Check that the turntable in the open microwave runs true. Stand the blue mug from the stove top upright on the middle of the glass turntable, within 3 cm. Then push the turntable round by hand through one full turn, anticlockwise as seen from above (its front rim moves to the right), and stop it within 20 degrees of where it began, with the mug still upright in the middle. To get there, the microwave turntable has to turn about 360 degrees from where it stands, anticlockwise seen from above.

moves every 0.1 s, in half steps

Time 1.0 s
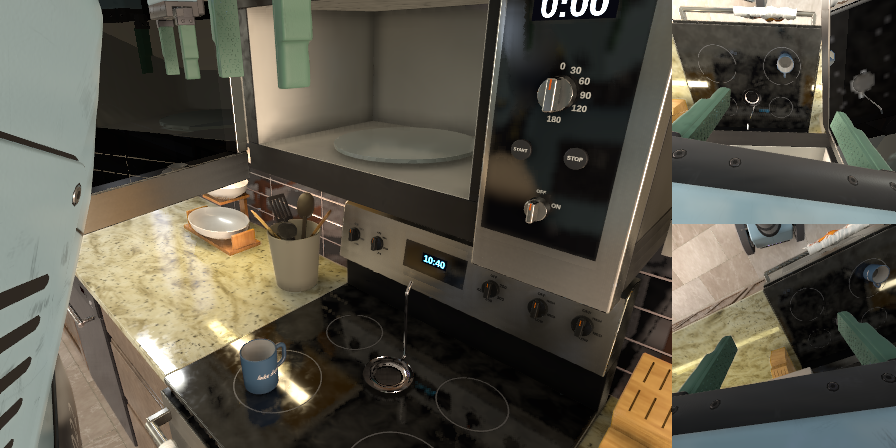C523 R487509340501600500446501584110e489484272 L439514435500600501445499584110e432484366

hold
L500506500501504502500
L502514499503508501500
L506530500505516503500e528506481
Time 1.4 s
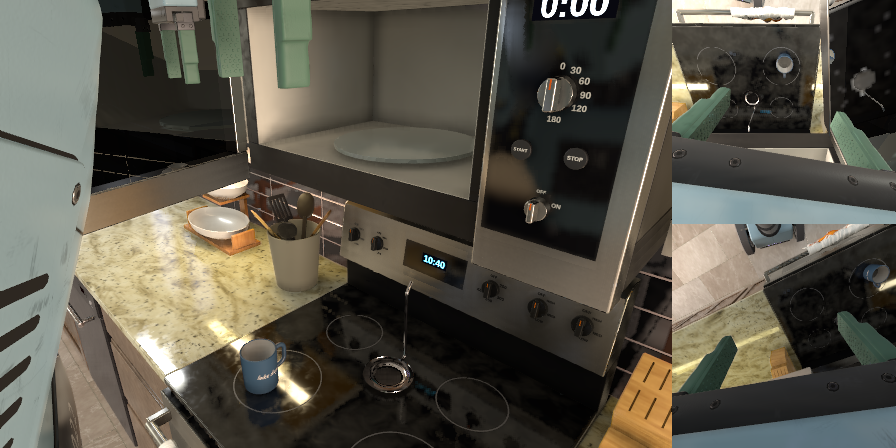C523 R487509340501600500446501584110e489484272 L439516435500600502449498586110e432484365

L509546501508526506500
L511558503509532510500e538508467
L509560503512534511500e542510466
L506560505514534510500
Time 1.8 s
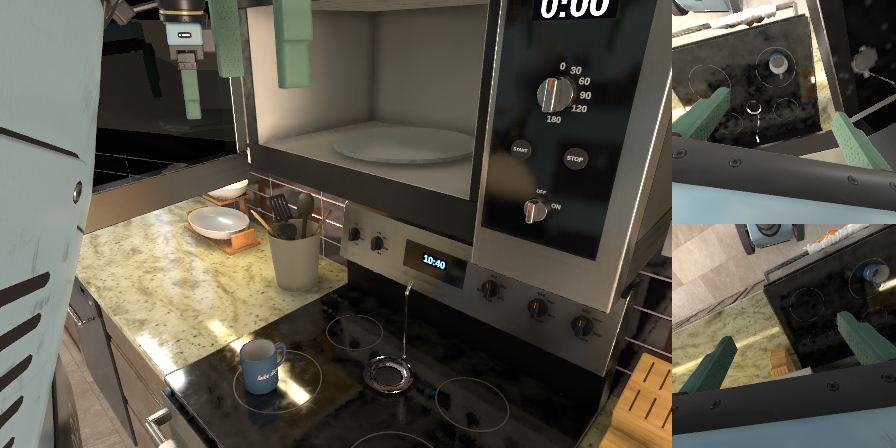C523 R487509340501600500446501584110e489484272 L441529436494599511471488595110e441486358

L504558507514534512500
L503554510517532514500
L504552511517532514500
L502550512517532514500e511504476
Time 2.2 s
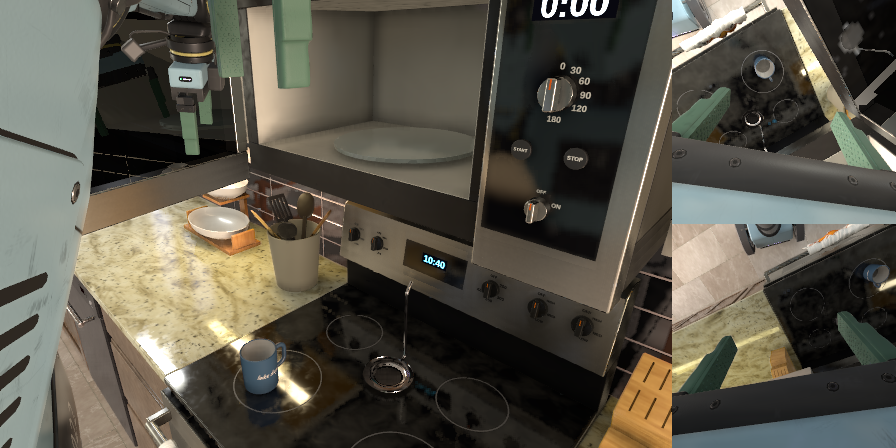C523 R487509340501600500446501584110e489484272 L442540438489596525497475597110e446487352

L502550512516532516500e510504478
L500548513516530516500e512506479
L500546513516530518500e513506481
L500546513516530518500
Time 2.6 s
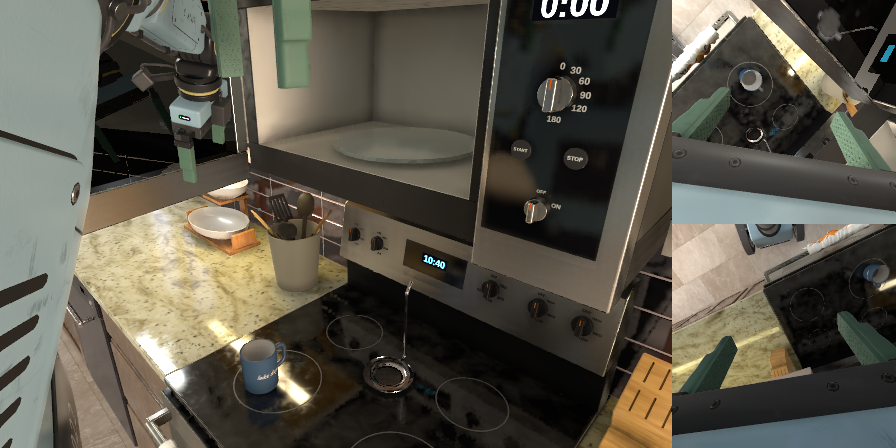C523 R487509340501600499446501584110e489484272 L442550441484591537520466592110e448488347

L502546512516530518500
L502546512516532518500
L501546510514532519500
L500546508512530517500
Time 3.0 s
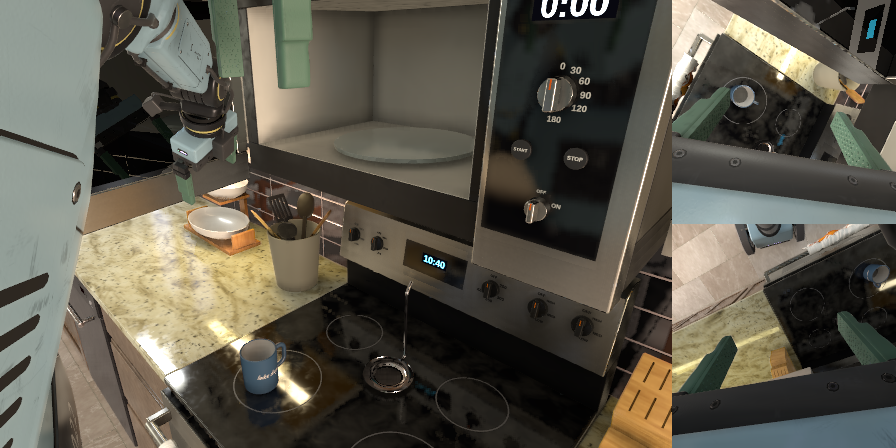C523 R487509340501600500446501584110e489484272 L442561444482583553548460578110e451490345

L502548508512530517500
L502550508512532519500
L502552508512532519500
L504554505510532518500
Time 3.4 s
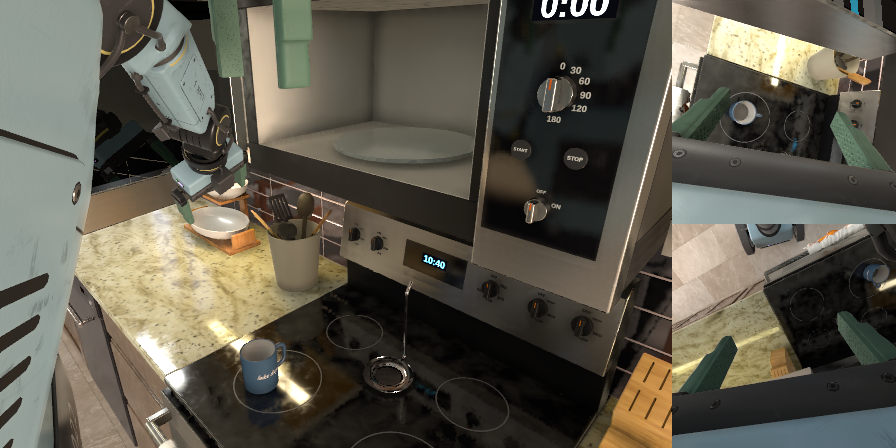C523 R487509340501600500446501584110e489484272 L443572445485576564570463561110e452491347

L505558503509534516500
L504560501509534516500
L506560500507534517500
L508564498507534515500e511518547
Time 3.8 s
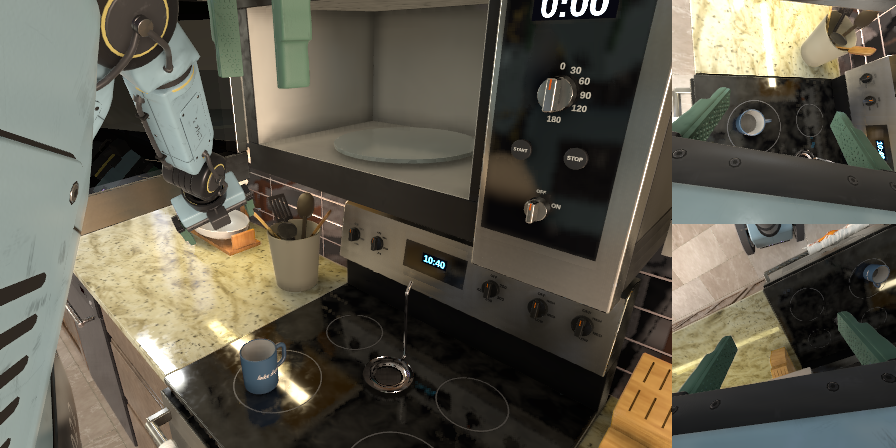C523 R487509340501600500446501584110e489484272 L444583446491571570586469541110e452492355

L507570496506534513500e516526552
L509574495505536511500
L509576495505536511500
L508578493505536511500
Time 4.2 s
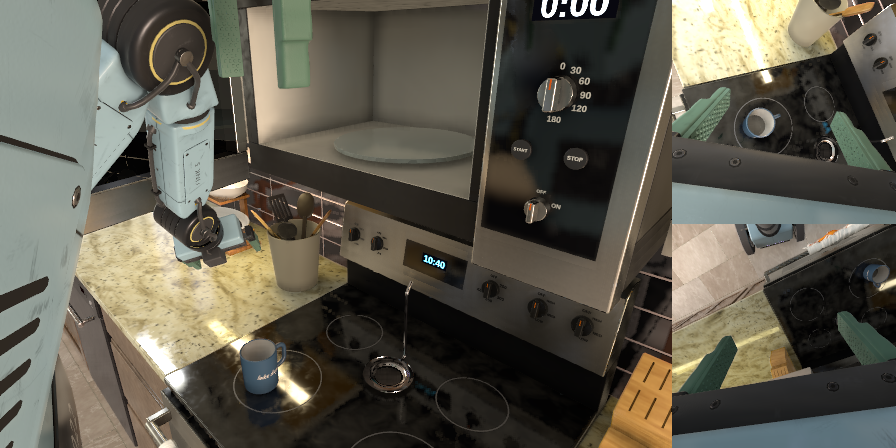C523 R487509340501600500446501584110e489484272 L446601444506567574597477513110e456499367

L508582491505538509500
L508584491506538505500e533580571
L508586491508538504500e543602562
L506586492511536503500e557632541
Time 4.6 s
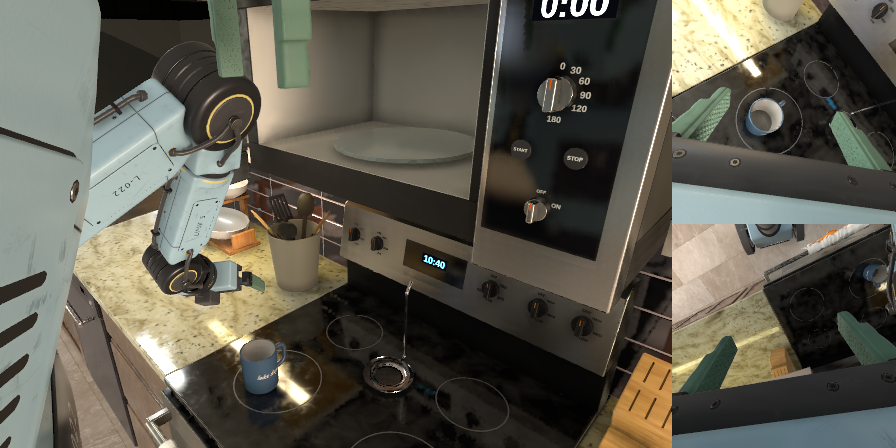C523 R487509340501600500446501584110e489484272 L448619443524564573597482484110e464517382

L504588492513536500500e563660522
L503588495516534499500e558682503
Re499500498 L501588496520534498500e540694487
L497588499525532499500e517688482
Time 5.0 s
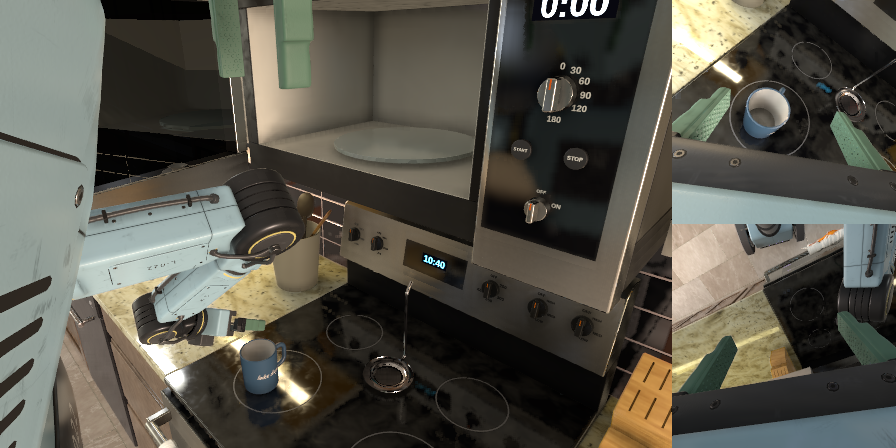C523 R487509340501600500446501584110e489484272 L448639442543555572589485458110e475554383

L492582502527528500500e493672477
L489576505529522499500e479652473
L490570507532518501500e468638466
L490556507528514502500e466610466
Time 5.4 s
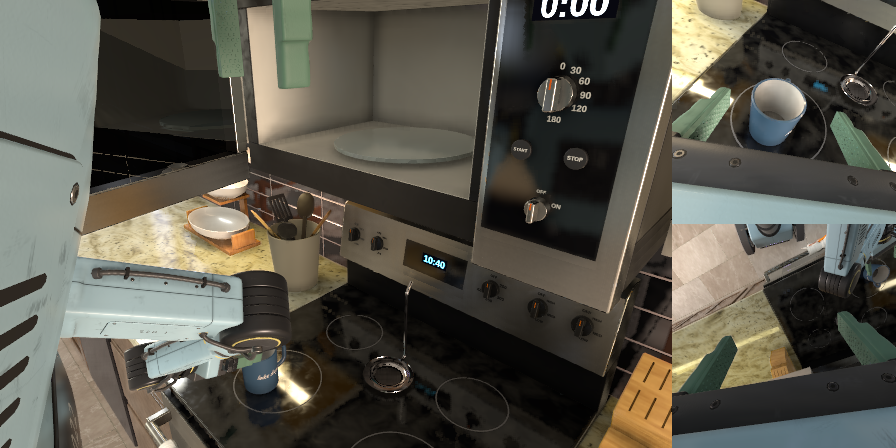C523 R487509340501600500446501584110e489484272 L447655443555539574581496441110e472587378

L491538505517510501500e473572475
L495518504508506500500e484536488
L498508501504502501500
hold
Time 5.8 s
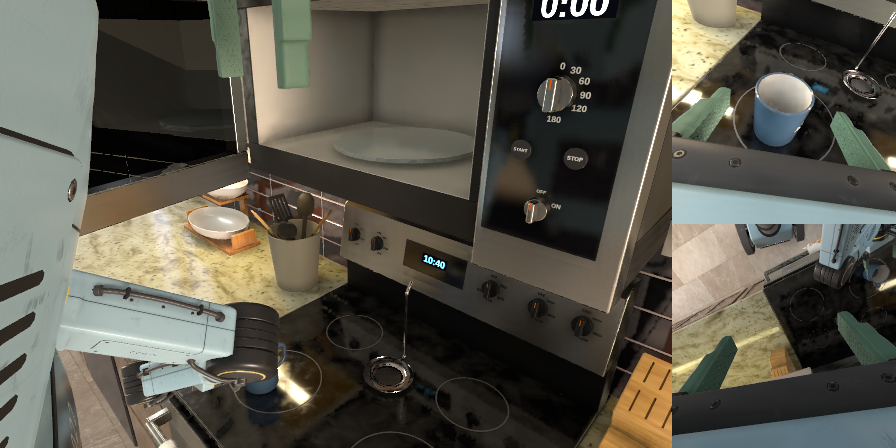C523 R487509340501600500446501584110e489484272 L446658443558534574579500438110e468598374

hold
hold
L503508503
L509516510
L517532520
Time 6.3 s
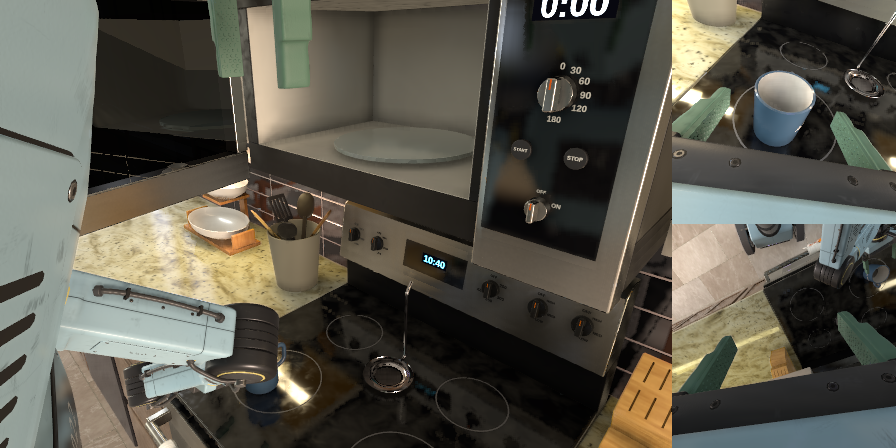C523 R487509340501600500446501584110e489484272 L447660444558534574579500438110e467598374

L524544528e487522498
L529552533e482532491
L532552534e482528495
L529540531e482524497
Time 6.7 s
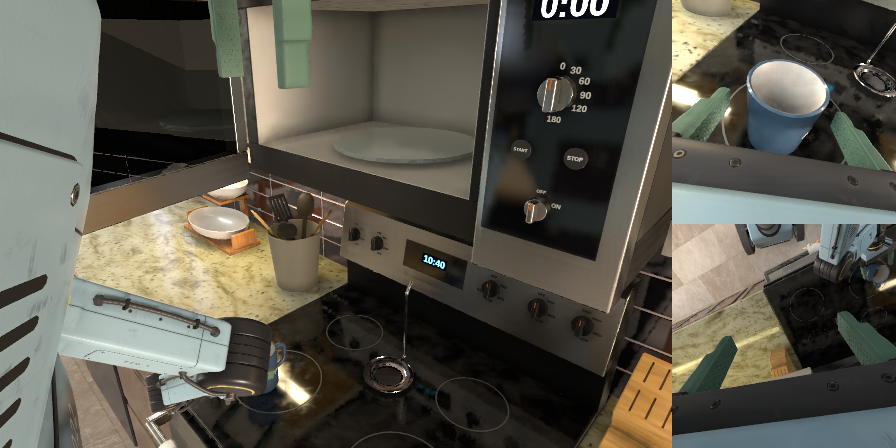C523 R487509340501600500446501584110e489484272 L453671451558534574579500438110e464604374

L521528527e485522492
L515518522e488516495
L511512515
L507504508
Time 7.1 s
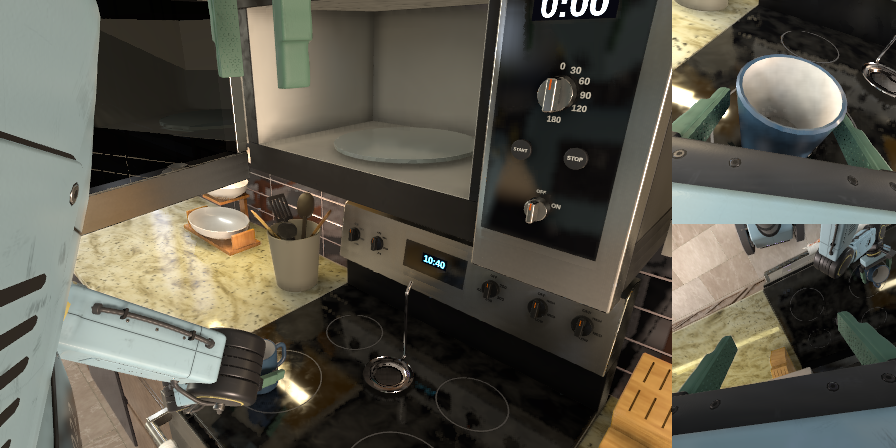C523 R487509340501600500446501584110e489484272 L457675456558534574579500438110e461607373

hold
hold
L500500500500500500460
L500500500500500500460
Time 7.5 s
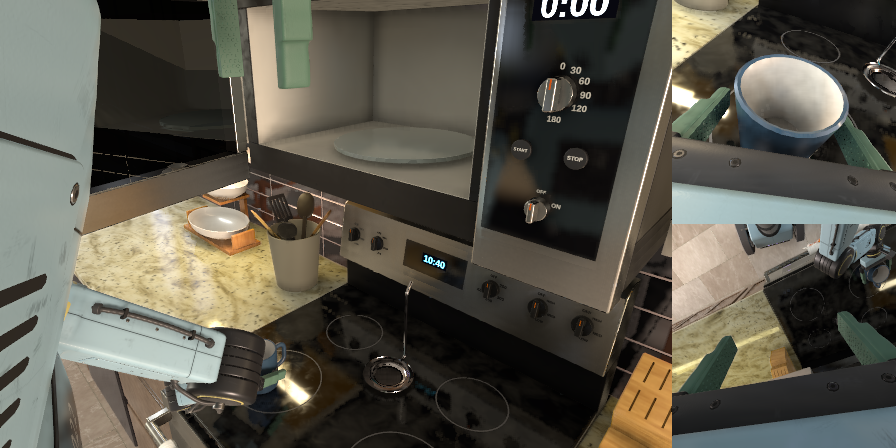C523 R487509340501600500446501584110e489484272 L457675456558534574579500439105e461607373

L500500500500500500460
L500500500500500500460
L500500500500500500490
L500500500500500500490
L500500500500500500490
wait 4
L500490500
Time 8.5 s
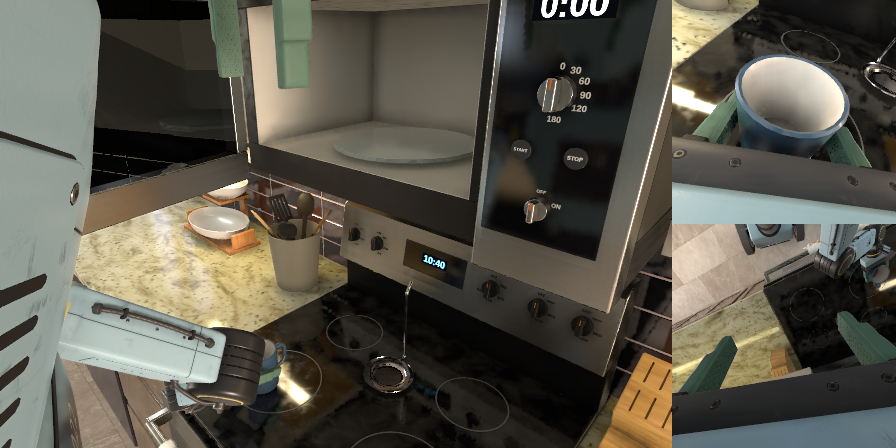C523 R487509340501600500446501584110e489484272 L457675456558534574579500439081e461607373

L500474500
L503448501
L502426499
L506408498500502500500
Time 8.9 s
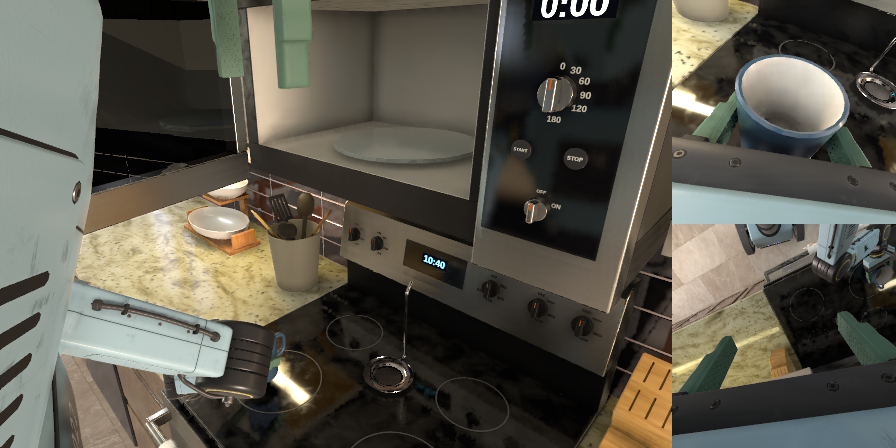C523 R487509340501600499446501584110e489484272 L457666456558535574579500438081e466602372

L508394500e539442498
L511388501501504497500e538436501
L513388502501506497500
L515390502500506500500
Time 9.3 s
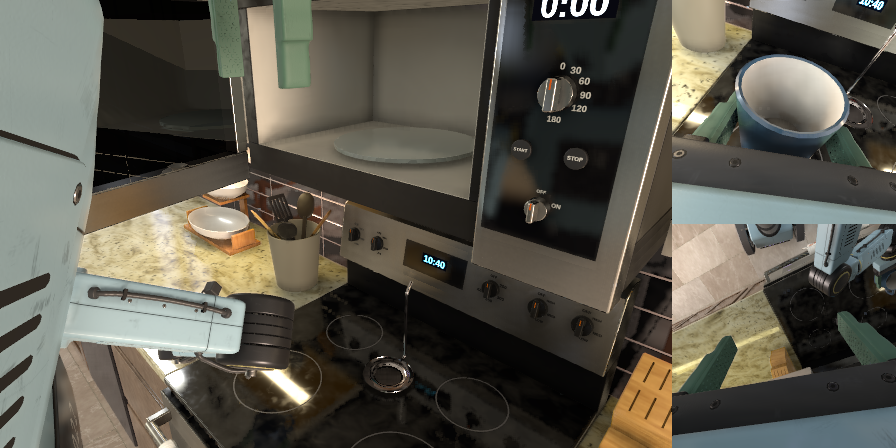C523 R487509340501600499446501584110e489484272 L459643456560534572577500436081e474590371

L517390501500506500500
L516388499502506499500
L516390499502506499500
L516388499500506500500e516432499
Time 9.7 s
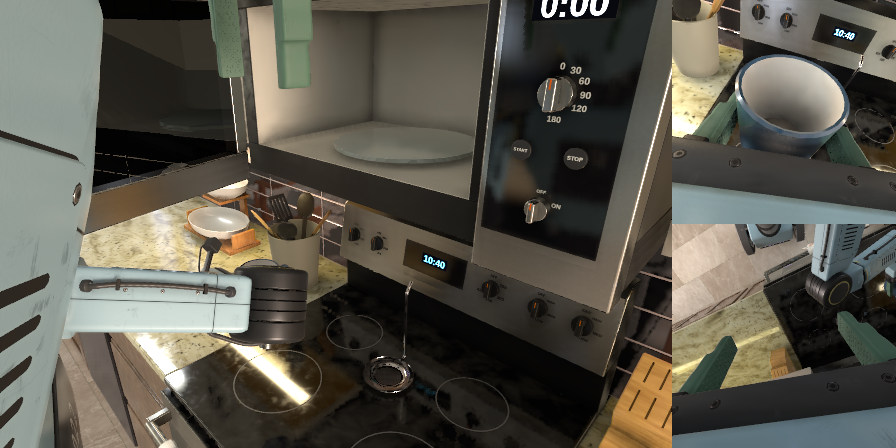C523 R487509340501600499446501584110e489484272 L463619456563534570574500433081e479577369

L516388499500506500500
L516390499499506498500
L516390497501506497500
L515390495502506499500
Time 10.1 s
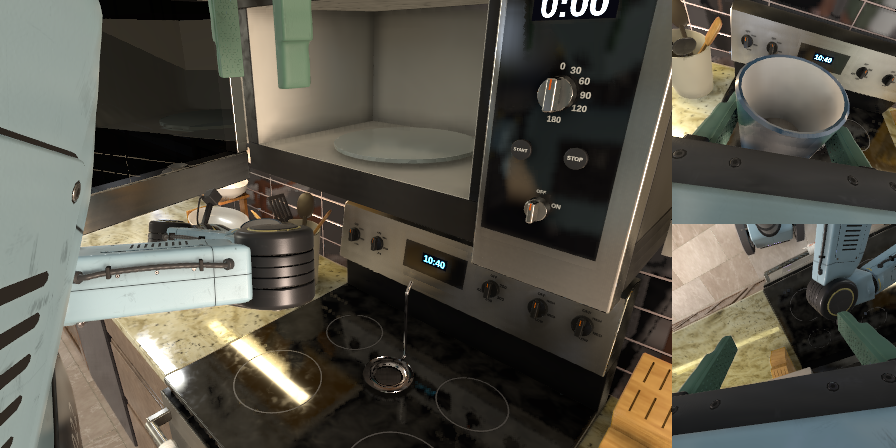C523 R487509340501600499446501584110e489484272 L466595455566534567571500430081e482563368

L517390495500506500500
L517390495500506500500
L517390495502506499500
L517390493502506499500
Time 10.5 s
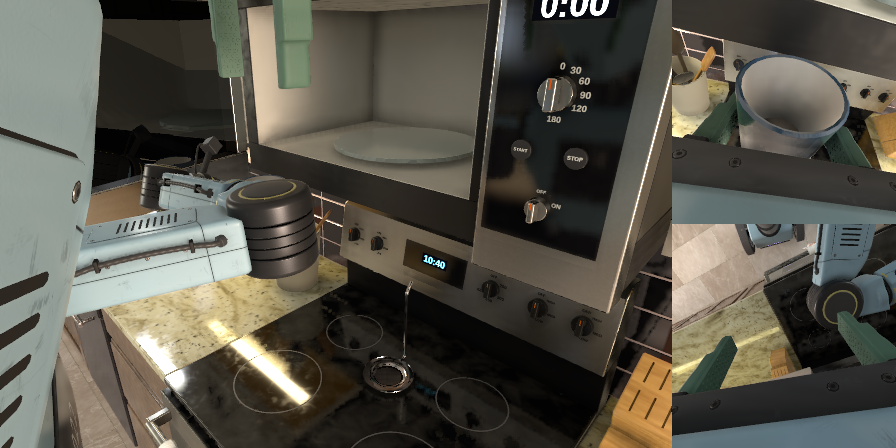C523 R487509340501600499446501584110e489484272 L469572454569535564568500427081e483549366

L517390493500506500500
L516390491500506500500e494448487
L516392491501506497500e493460492
L515404493501504497500
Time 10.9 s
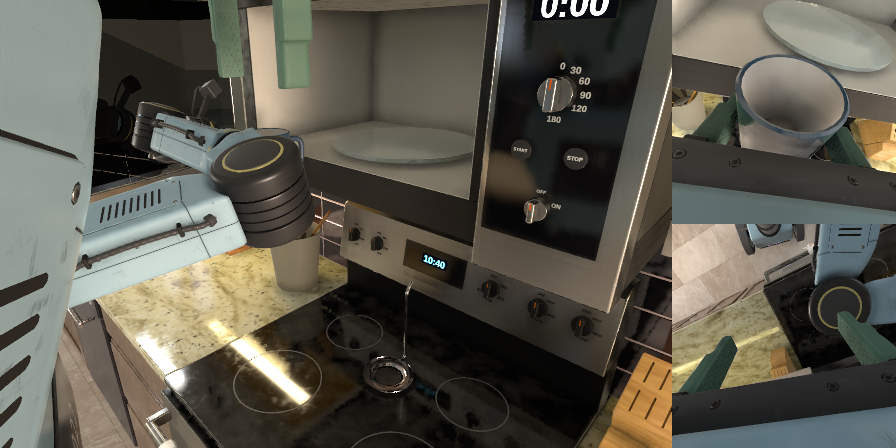C523 R487509340501600500446501584110e489484272 L473548452571534561565500424081e482538363

L513420494500504500500
L509442495
L505464496
L504482499
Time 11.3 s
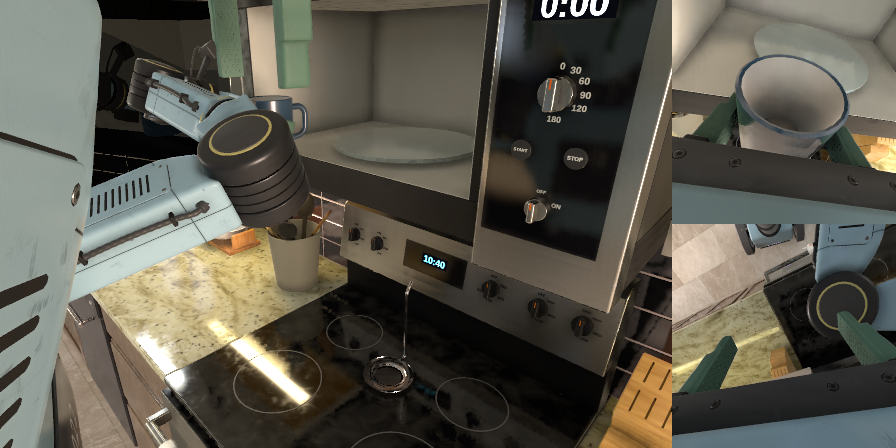C523 R487509340501600500446501584110e489484272 L474536451572535560564500423081e480532362

L502492499502502499500
hold
hold
L508500504
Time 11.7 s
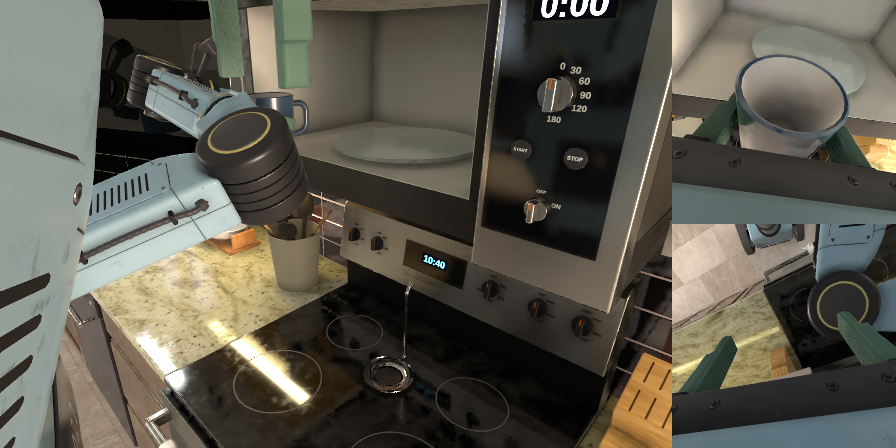C523 R487509340501600499446501584110e489484272 L475535451573534559563500422081e480532362

L522500510e505516503
L544500520e508532506
L562500531e508536506
L579500538e506532506
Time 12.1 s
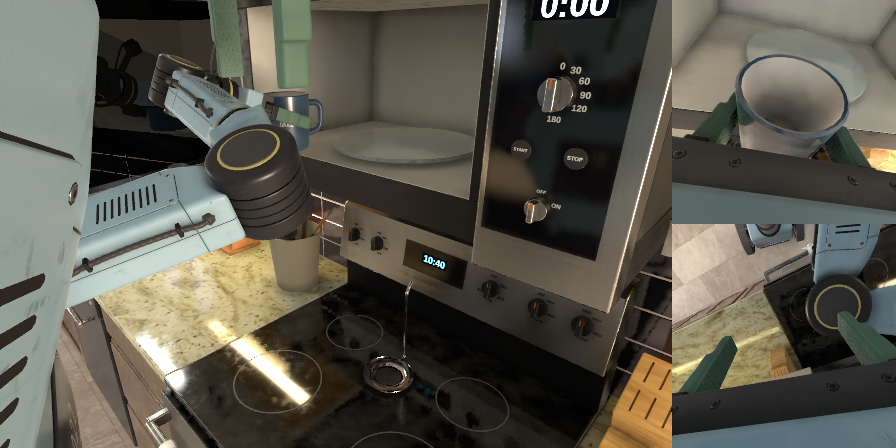C523 R487509340501600500446501584110e489484272 L481535454573534559563500422081e481537363

L588498541e504520505
L595498543
L595498543
L596498545
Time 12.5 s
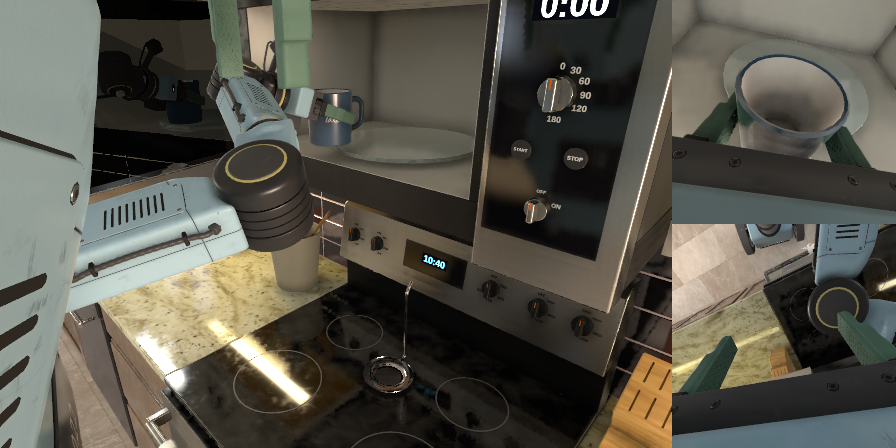C523 R487509340501600500446501584110e489484272 L504535464573535559563500422081e482541365

L594498546
L593498544
L592498545
L589498543
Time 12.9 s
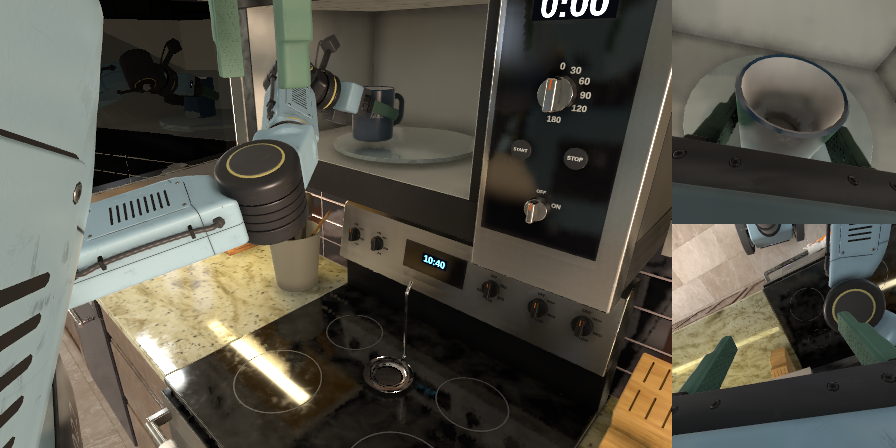C523 R487509340501600500446501584110e489484272 L522535473573535559563500422081e479542373

L580500540
L562506531
L545512524501502497500
L526516515
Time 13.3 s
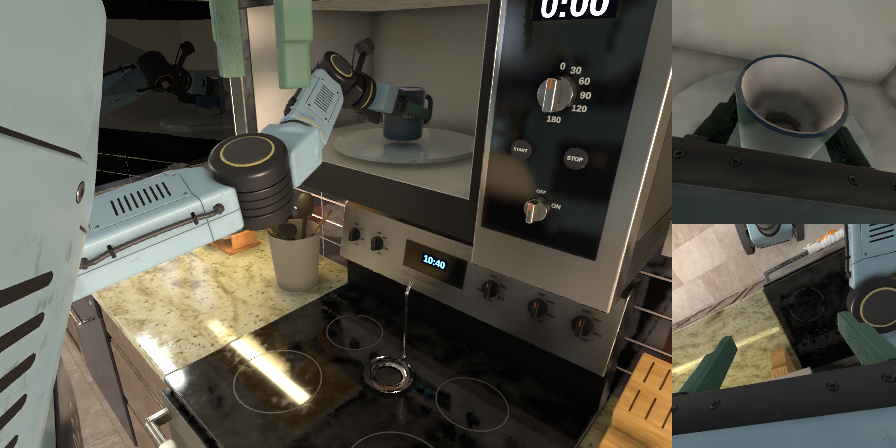C523 R487509340501600500446501584110e489484272 L539537481573534559562500422081e474542383

L513516508
L506514506
L506514505
L503516503
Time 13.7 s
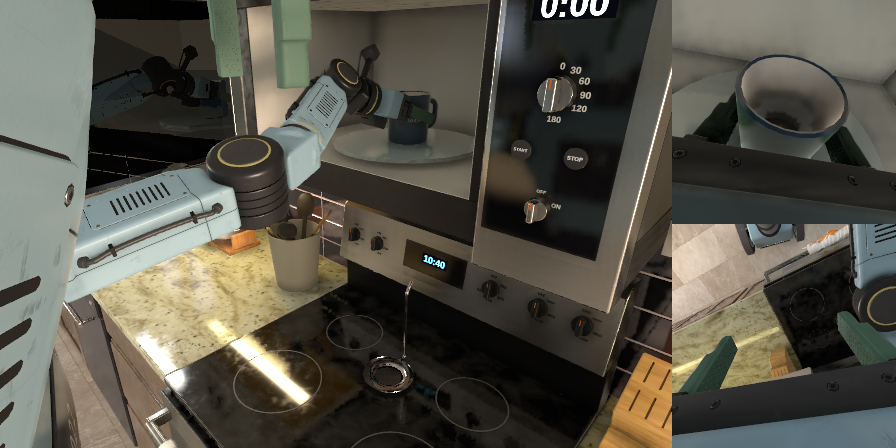C523 R487509340501600500446501584110e489484272 L541538482574533559562501422081e473543385

hold
hold
L504518505496500501529
hold
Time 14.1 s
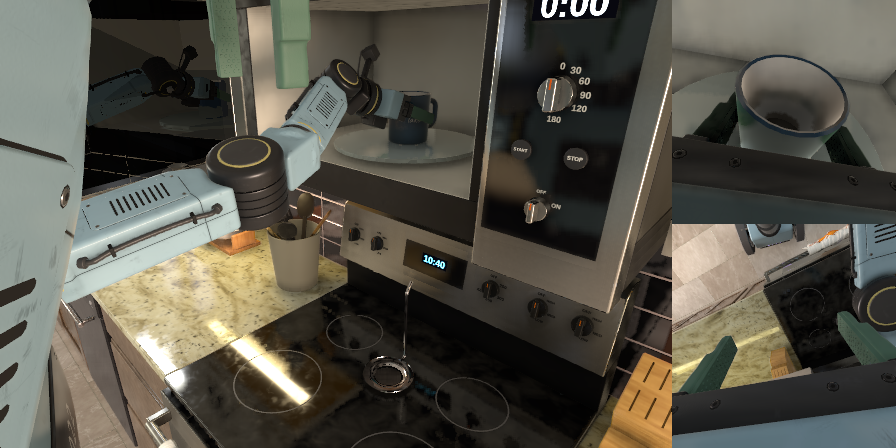C523 R487509340501600500446501584110e489484272 L541538482574533559562501422081e473543385

hold
L499502503
hold
hold
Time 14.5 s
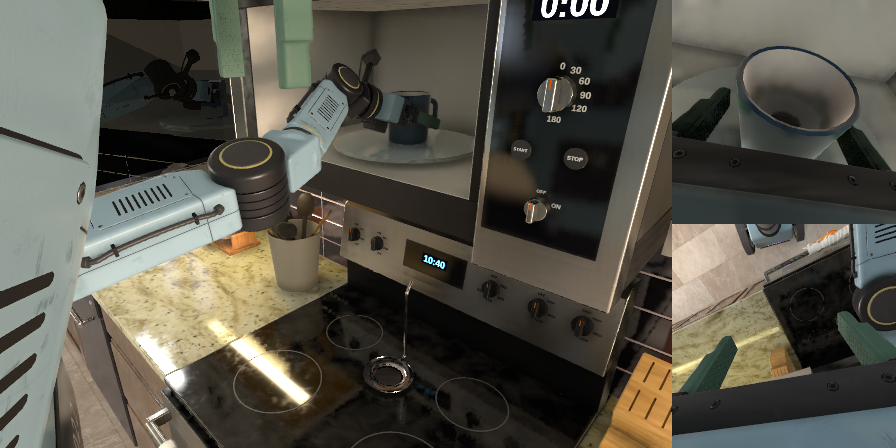C523 R487509340501600499446501584110e489484272 L541541483574534558562500422110e473544385

L497498497
L490498495
L478496482
L463492468
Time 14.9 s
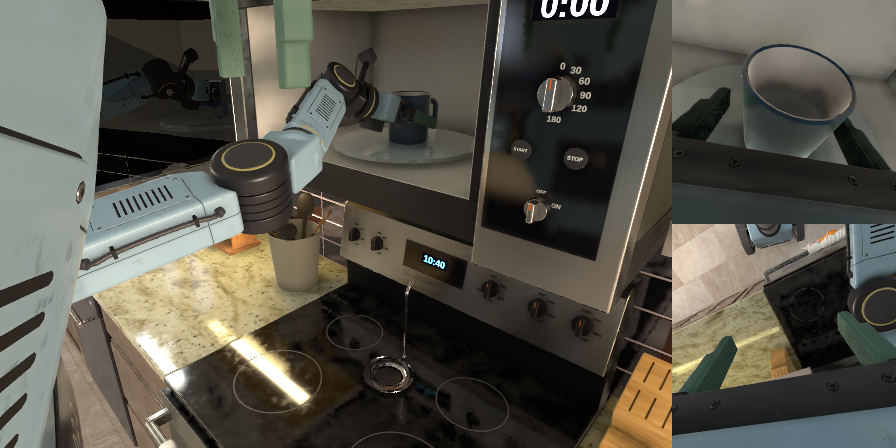C523 R487509340501600499446501584110e489484272 L539540481574534558562499422110e475544382

L444488457501500502460
L430488451499498503460
L423498476494496506460
L424514520488494514460
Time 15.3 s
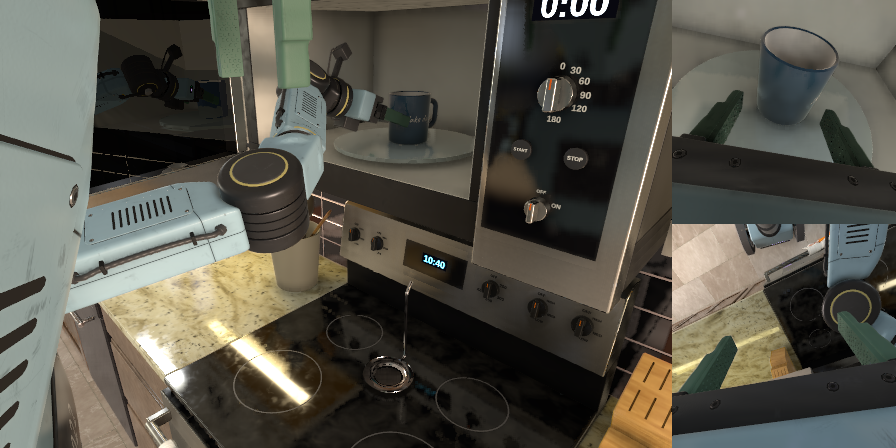C523 R487509340500600500446501584110e489484272 L525538472572536559563500422077e480544371

L430528558483492520460
L441532571481490521460
L451530564483492518460
L462526547488494514466
